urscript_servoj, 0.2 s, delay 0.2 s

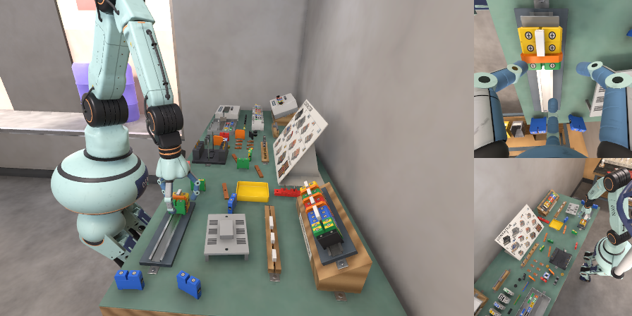R joints 46 17 130 15 24 -19, 246 -270 904, 4 -4 -100, 78 -63 6, 77, tips 0 -48 147, 39 23 146, -39 22 146. Torso joints 272. Base. Camera 369 -856 1328, 8 90 -44, 100 -8 1
servoj([0.7954, 0.3018, 2.2759, 0.2535, 0.4215, -0.3367])
rq_move(117)
set_thumb([0.000, -0.048, 0.147])
set_index([0.039, 0.023, 0.146])
set_middle([-0.039, 0.022, 0.146])
set_torso([0.272])
set_base([0.000, 0.000, 0.0000])

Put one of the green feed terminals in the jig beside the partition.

servoj([0.7602, 0.3426, 2.2291, 0.2487, 0.3991, -0.2955])
rq_move(129)
set_thumb([0.000, -0.042, 0.146])
set_base([0.000, 0.000, -0.0005])
